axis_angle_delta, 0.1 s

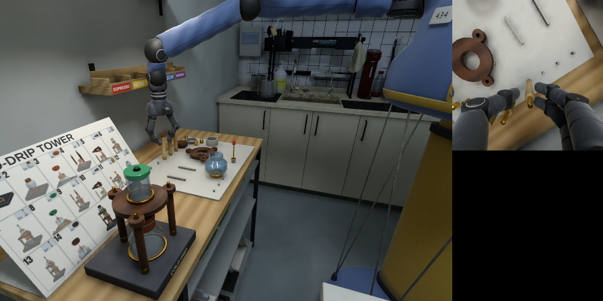R 911 -507 107, -1 0 -100, 95 32 -1, 26, tips 0 -26 176, 15 22 178, -15 22 178. Base. Camera 873 518 492, -21 -89 -40, -97 23 1

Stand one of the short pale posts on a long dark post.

position: 0.0 0.0 0.0; rotation: 0.23 -0.97 0.06 0.1; gripper: 1.8; thumb: 0.0 0.4 0.0; index: 0.0 -0.5 0.0; middle: 0.0 -0.5 0.0
base: 0.0 0.0 0.0
